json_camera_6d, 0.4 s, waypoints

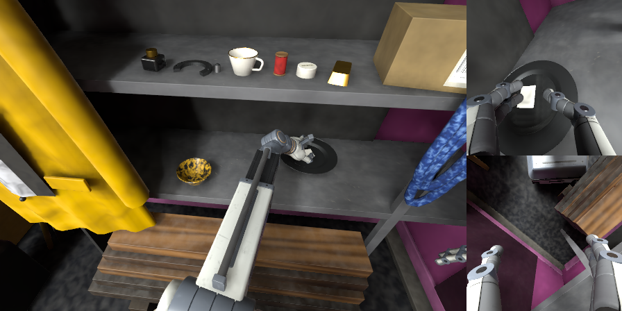R 556 286 527, 0 74 67, -63 -52 58, 126, tips 0 -75 146, 12 74 147, -12 74 147. L 314 -10 952, 73 15 67, 21 88 -43, 30, tips 0 6 144, 12 -41 146, -12 -41 146. Camera 1415, 0 -74 -67
{"right": {"position": [0.556, 0.286, 0.527], "rotation": [-0.780, 0.419, -0.465, -0.626, -0.523, 0.579], "gripper": 0.126, "thumb": [0.000, -0.075, 0.146], "index": [0.012, 0.074, 0.147], "middle": [-0.012, 0.074, 0.147]}, "left": {"position": [0.314, -0.010, 0.952], "rotation": [0.654, -0.452, -0.606, 0.209, 0.878, -0.430], "gripper": 0.030, "thumb": [0.000, 0.006, 0.144], "index": [0.012, -0.041, 0.146], "middle": [-0.012, -0.041, 0.146]}}

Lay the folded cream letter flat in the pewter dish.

{"right": {"position": [0.556, 0.286, 0.527], "rotation": [-0.780, 0.420, -0.464, -0.626, -0.523, 0.579], "gripper": 0.126, "thumb": [0.000, -0.075, 0.146], "index": [0.012, 0.074, 0.147], "middle": [-0.012, 0.074, 0.147]}, "left": {"position": [0.280, -0.027, 0.917], "rotation": [0.596, -0.571, -0.565, 0.218, 0.792, -0.570], "gripper": 0.030, "thumb": [0.000, 0.006, 0.144], "index": [0.012, -0.041, 0.146], "middle": [-0.012, -0.041, 0.146]}}
